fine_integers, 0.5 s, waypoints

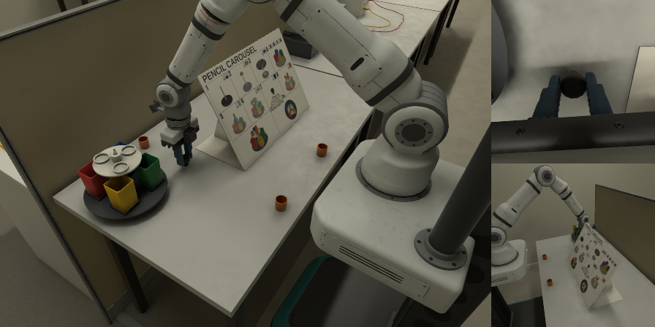R 597 138 37, 0 0 -100, 9 -100 0, 29. Base. Camera -9 670 703, 44 -61 -66, -81 -58 -1
59723,13805,3651,31378,1374,-67,2854,0,0,0

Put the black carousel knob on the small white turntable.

61841,18745,13457,30957,5279,-34,2254,-2,0,1
